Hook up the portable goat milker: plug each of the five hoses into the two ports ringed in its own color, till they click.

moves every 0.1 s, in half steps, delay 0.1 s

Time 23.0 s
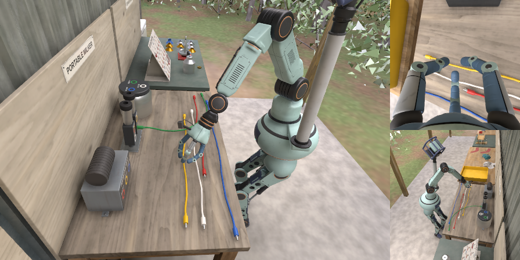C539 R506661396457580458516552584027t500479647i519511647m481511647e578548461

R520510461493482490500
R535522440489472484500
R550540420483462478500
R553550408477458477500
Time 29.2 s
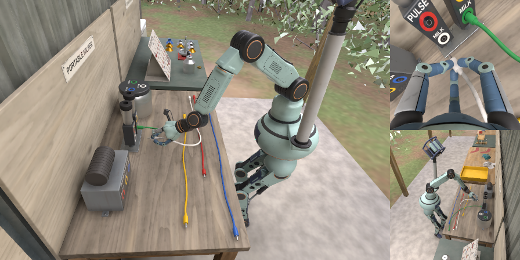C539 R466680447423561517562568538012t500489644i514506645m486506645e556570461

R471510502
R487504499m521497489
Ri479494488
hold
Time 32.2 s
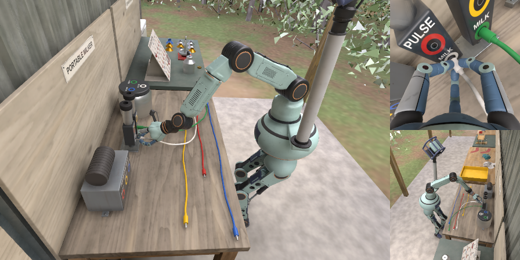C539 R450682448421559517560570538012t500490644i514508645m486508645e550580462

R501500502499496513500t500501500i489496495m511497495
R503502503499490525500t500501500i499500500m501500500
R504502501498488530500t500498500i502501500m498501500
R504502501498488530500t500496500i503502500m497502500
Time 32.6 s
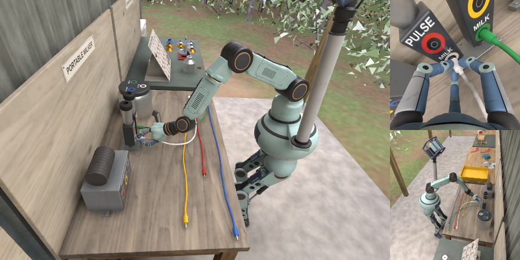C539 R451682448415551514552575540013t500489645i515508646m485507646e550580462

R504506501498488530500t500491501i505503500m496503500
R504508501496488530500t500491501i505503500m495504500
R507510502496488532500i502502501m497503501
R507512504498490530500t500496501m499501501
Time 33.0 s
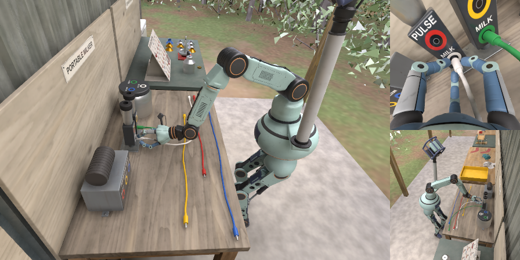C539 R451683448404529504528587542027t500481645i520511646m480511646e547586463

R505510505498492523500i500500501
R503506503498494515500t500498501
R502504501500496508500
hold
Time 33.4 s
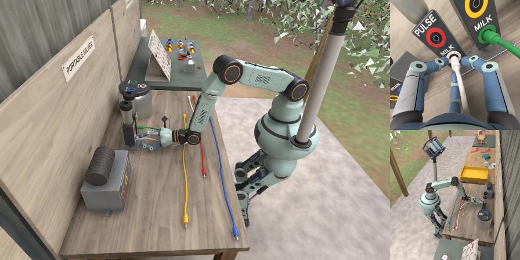C539 R452684448401514498512590541030t500478646i520512647m480512647e544594464

hold
hold
R498502501
R497502503t500505500i495497500m505497500
R497502503
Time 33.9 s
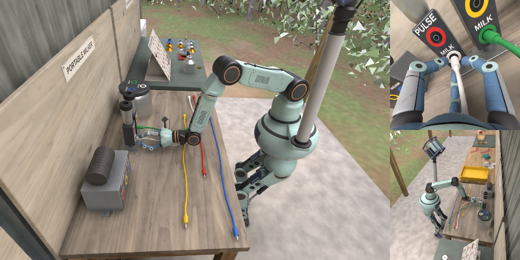C539 R452684448401514498511590542030t500477647i520511647m480512647e543595464

Rt500505500i495497500m505497500
Rt500505500i495497500m505497500
Rt500505500i495497500m505497500
Rt500503500i495497500m505497500
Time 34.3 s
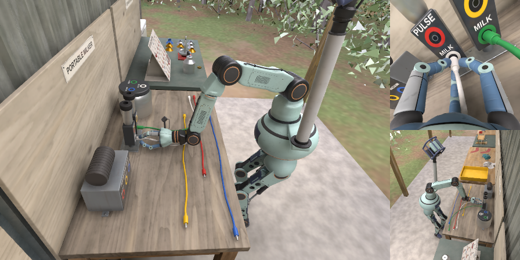C539 R452685449401514498511590542018t500483647i515508647m485508647e543596464

Ri497498498m503499498
Rt500514492i482490488m518490488
Rt500526484i469482474m531482474
Rt500533476i462478463m538478463
hold
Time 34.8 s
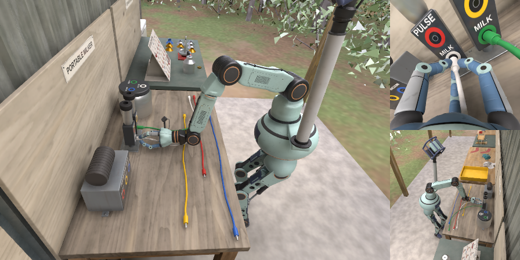C539 R452685449401514498511590542012t500486646i512507646m488507646e543596464

Rt500531478m537478464
hold
hold
R498498501500500494500
R494496500499498490500
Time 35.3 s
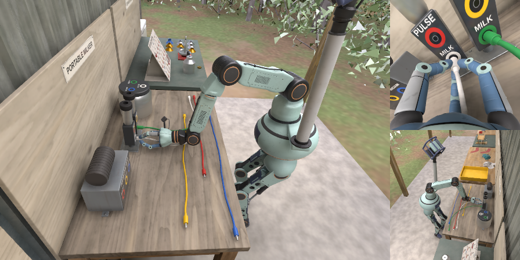C539 R452685449401514498512590542011t500487645i511507646m489507646e543596464

R487496499500498492500
R481498499
R475500499
R471500500
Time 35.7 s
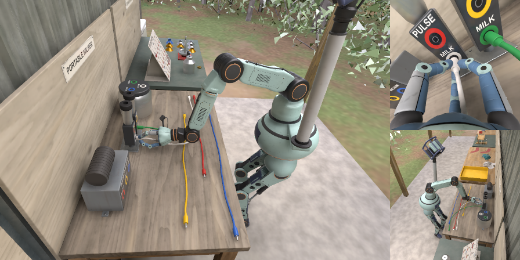C539 R451684448402519497516589542011t500487645i511508646m489508646e544593465

R468500498
R472500497
R470500498
hold
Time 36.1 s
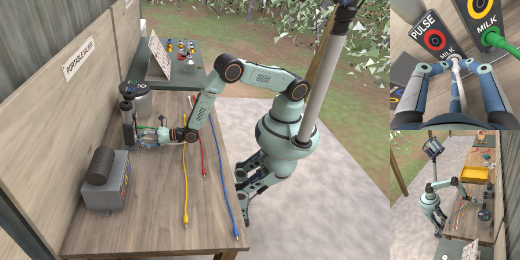C539 R449684448402519497516589542010t500488644i511509645m489508646e543594465

R481500499
R489500499
R492500500
hold
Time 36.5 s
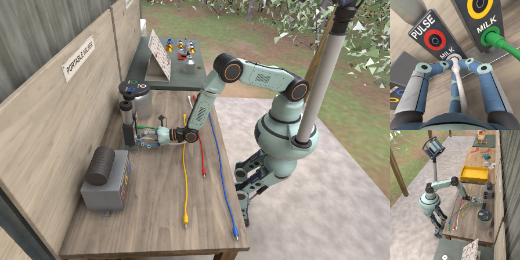C539 R450684448402519497516589542011t500488645i511508646m489508646e543593465

hold
R496500499t500523486i470481476m530481476
R500500500t500508496i488493494m512493494
R500500500t500499500i500501500m499500500
Rt500497500i502502500m498502500
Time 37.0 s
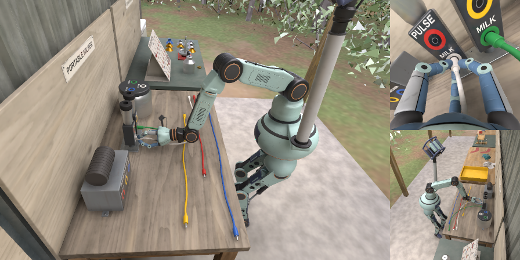C539 R450684448402519497516589542012t500486645i512508646m488508646e543593465

R499500498t500496499i504502499m496502499
R503496497t500490500i509504499m491505499
R517482493t500490501i510504500m491504500
R535464484t500494502i507503501m494503501
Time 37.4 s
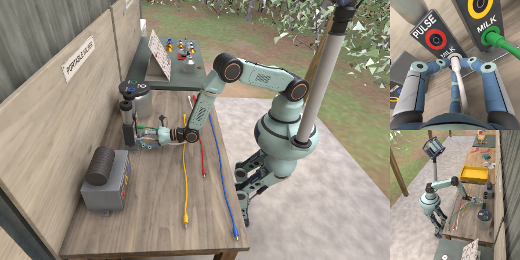C539 R450684448402519497516589542022t500481645i516511646m484510646e544593465

R554448469505498495500t500498501i503501501
R569440456511496487500m499500500
R578438443519494478500i499499500
R581442432525490470500
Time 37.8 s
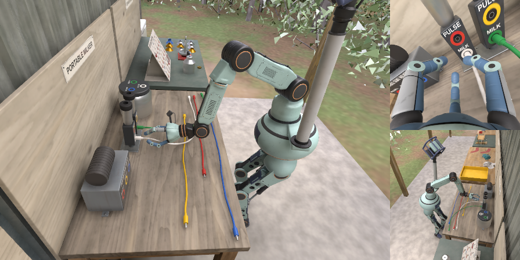C539 R464672441403525496520586547035t500475646i523513647m478513646e550579462

R584450423526486468500
R586456420524482466500t500504500i496498500m503498500
R585464418521478465500t500503499i497498499m503498499
R587470418517474464500t500503500i497498500m503498500
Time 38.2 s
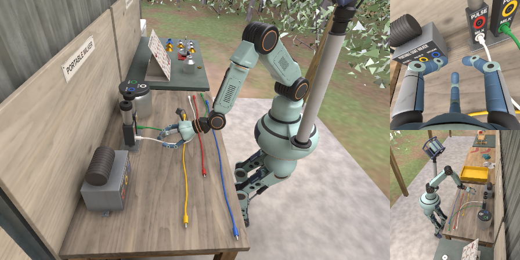C539 R482662425412547492532569565032t500477646i520512647m479512646e567559458

R587478416511470466500t500502499i496498499m503498499
R585486416507468467500t500506498i492495497m507496497
R585490416505464467500t500501500i499499500m501499500
R587494416502462468500t500504499i495497498m505497498
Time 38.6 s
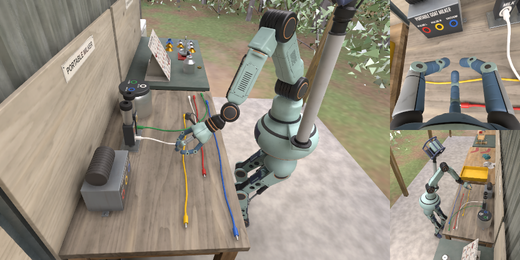C539 R502659407429568480531555578020t500481645i515509645m484509644e580548458

R585502416498460469500t500497502i504503502m497502502
R581506419494460471500
R562508439494470477500
R540506458494478485500m498501501
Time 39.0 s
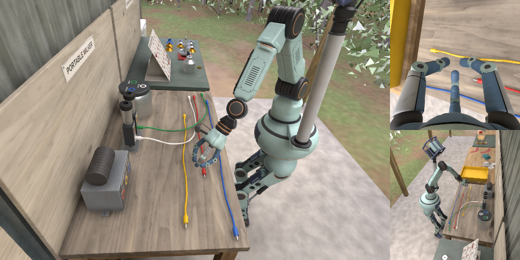C539 R521659389453580462519551584024t500479647i517510646m483510646e586544458

R531508469493482490500
R530508473495484489500i501500500
R531508471495484489500
R541514460492480488500
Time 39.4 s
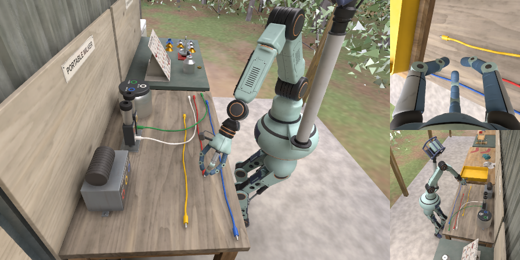C539 R528661382465582454513553584026t500479647i518511646m482511646e586545456

R559526442487472483500
R571536428480466481500
R576548421476464482500
R574558421474466482500
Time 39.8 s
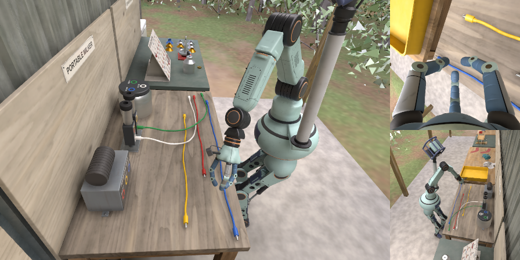C539 R543667369487579440502560580027t500479647i519511646m482511646e583549452

R559566430480472487500
R542568441487482491500
R523562456492490494500
R509548473
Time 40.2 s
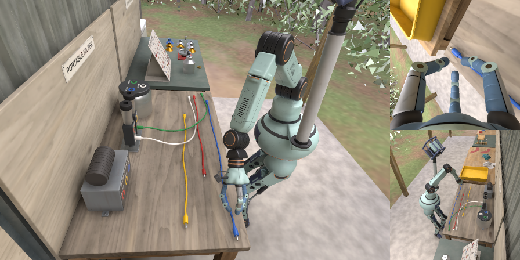C539 R555681354505572431494570572027t500479647i519511646m482511646e577562439

R501526487
R501510496
hold
hold
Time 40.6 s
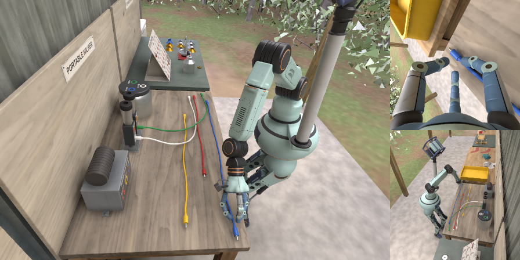C539 R555686352506571430494570571027t500479647i519511646m482511646e575568435

R500506492
R499514482500498500500
R498516478
R500516477
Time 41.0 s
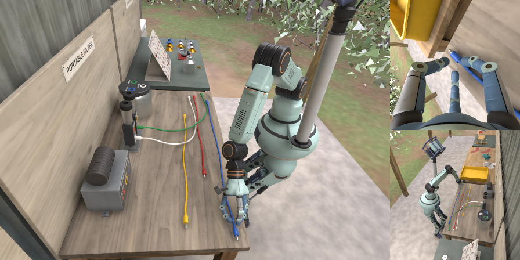C539 R555688349507571430493570571027t500479647i519511646m482511646e574570433

R500520477
R500524479
R501522487
R500516494
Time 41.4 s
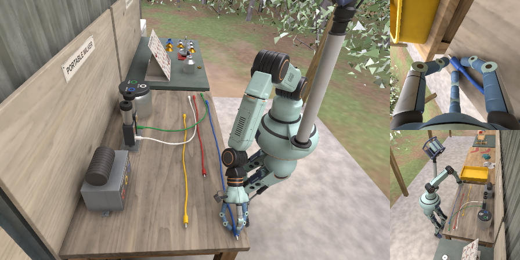C539 R556693345507571430493570571027t500479647i519511646m482511646e574575430

R501508498
hold
Ri500502501
Rm499503502
R500506500t500505500i497500501m503500501
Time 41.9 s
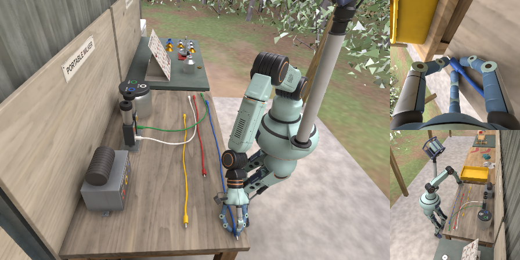C539 R556694344507571430493570571025t500479647i518509646m482509646e574576429

R500510500i497500501
R500516500t500506500i496500501m504500501
Rt500501500i500503501m502502501
Rt500505498i496502499m504502499
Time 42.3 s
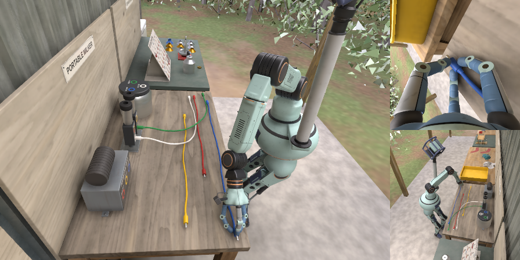C539 R556694344507571430493571570018t500482647i516505646m484505646e574577429

R499500498t500510495i491499496m509499496
R499488498t500513494i487497494m513497494
R500472500t500511495i487495494
R500462500t500505498i487494493m513494493
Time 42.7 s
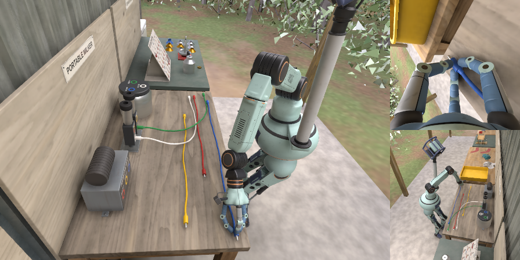C539 R556693344507571430493570571013t500489644i515507646m486507646e574576429

R500472500i486493492m514494492
R500490500500498500500t500503498
Ri486494493
Ri486495493
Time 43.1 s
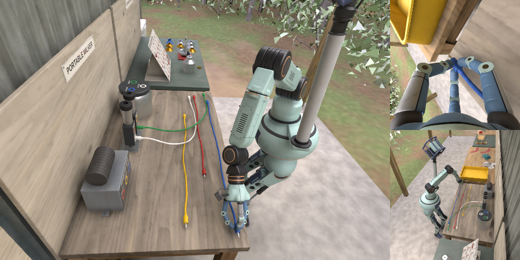C539 R556688344507571430493570571012t500488644i515506645m486506645e575572431

Rm514495493
R498490501500502500500t500507497i482493490m518493490
R493472504i481493489m519493489
R478458517504508501500
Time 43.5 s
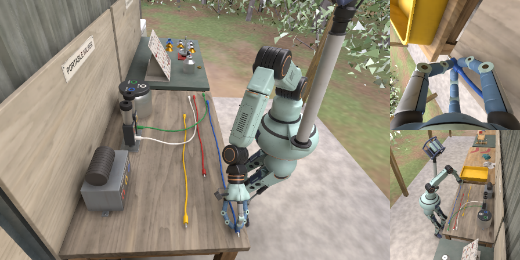C539 R555687344507571430493570571012t500489644i514506645m486506645e575571431

R454458536509520502500
R435466549513532503500i480493489
R424476556515538502500m519493489
R422484557516542504500
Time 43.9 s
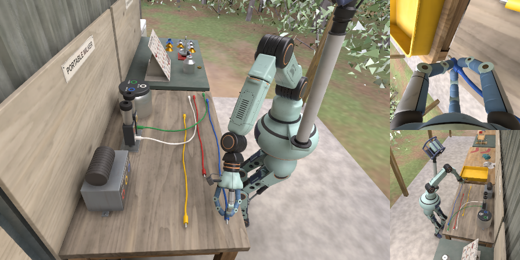C539 R546679351496575434503566575012t500489644i514506645m486506645e577564437

R422488557516544504500m520494489
R422490557514546504500
R420494557514546506500
R421496559512546507500t500506497i480494488m520494488
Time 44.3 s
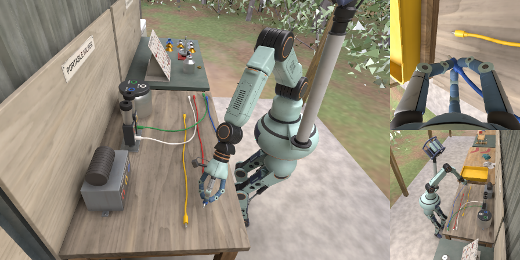C539 R526676365472581449529558576012t500489644i514506645m486506645e576560442

R420496557508546508500
R419498558507548510500
R415500559506550515500m521494488
R415504559504550515500
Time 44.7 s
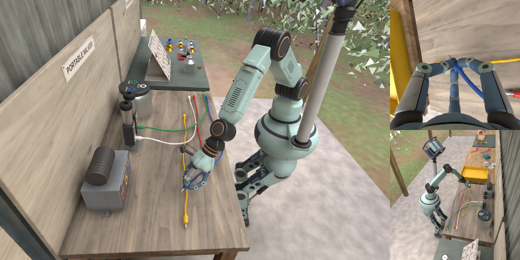C539 R507676378452581467551556565012t500489644i514506645m486506645e574560444

R415506559502550516500t500505498i479494489m521495488
R415508559501550518500
R414512557500548521500
R413514551498546523500i479494488
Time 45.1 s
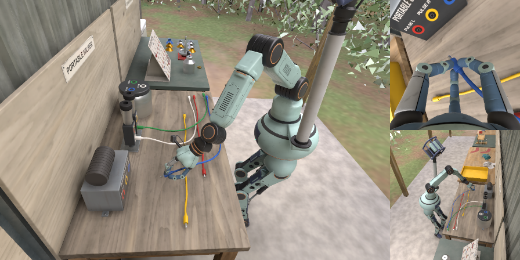C539 R488677392434575488564563544012t500489644i514506645m486506645e570566443

R410514544496540524500
R415516532495532520500
R430516517496520514500t500504498i479495488m521495488
R447514504498510509500
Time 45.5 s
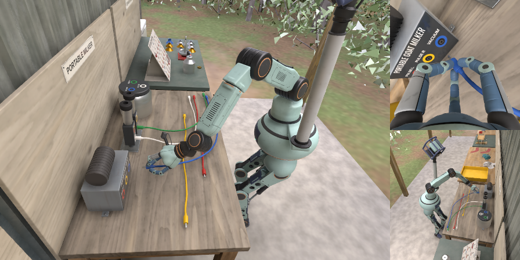C539 R469679401424564505564574523012t500489644i514507645m487507645e562577441

R471508500
R489504499
hold
Rt500503499
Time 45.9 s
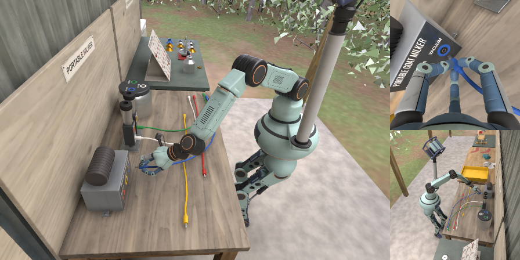C539 R463681401422562507562575521012t500489644i514507645m487507645e559584440

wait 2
Ri478495488
hold
R495500497498502501500t500503499
R489500497499504502500
R484502496499506504500
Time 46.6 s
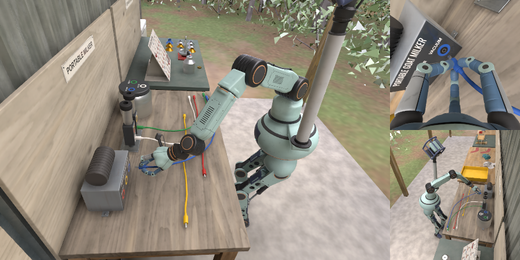C539 R462681401422562507562576521012t500489645i514507645m487507645e559584440

R482500497502506506500
R482500497501504504500
R485502498
R487502499
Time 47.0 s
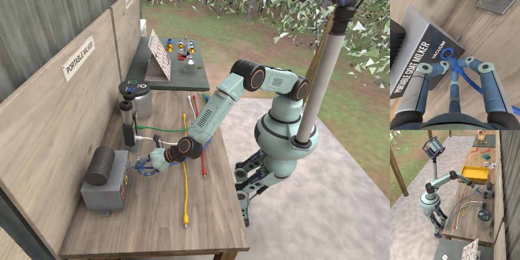C539 R459681400420560510560577519012t500489645i514507645m487507645e558588438

R489504497
R491504496t500502499i477496487m522495488
R494502500
R494498500
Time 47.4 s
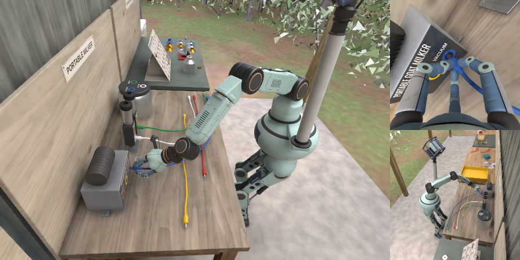C539 R456682400420560510560577519012t500489645i514507645m487507645e557591438

hold
Rm522496487
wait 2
R496500499
R492498500
